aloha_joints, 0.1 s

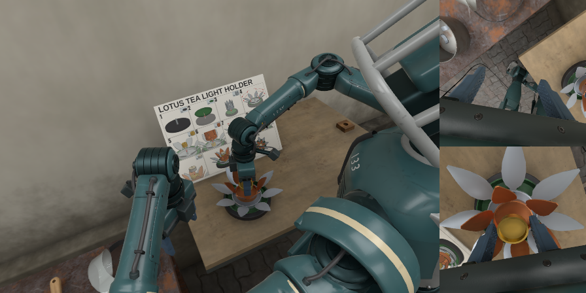R joints 101 1 -104 88 -78 76 33, 404 77 942, 0 0 -100, -78 63 0, 52. L joints 94 79 -74 123 102 -107 68, 341 343 1053, -1 1 -100, 39 -92 -2, 84. Torso joints 387. Base. Camera -4 452 1571, 62 -45 -64, -66 -75 -11
[1.635, 1.381, -1.283, 2.139, 1.773, -1.874, 1.184, 0.76, 1.764, 0.011, -1.823, 1.532, -1.362, 1.330, 0.576, 0.47, 0.387, 0.000, 0.000, 0.000]

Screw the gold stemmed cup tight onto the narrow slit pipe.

[1.635, 1.381, -1.283, 2.139, 1.773, -1.874, 1.184, 0.76, 1.734, 0.018, -1.790, 1.530, -1.393, 1.362, 0.040, 0.47, 0.386, 0.000, 0.000, 0.000]
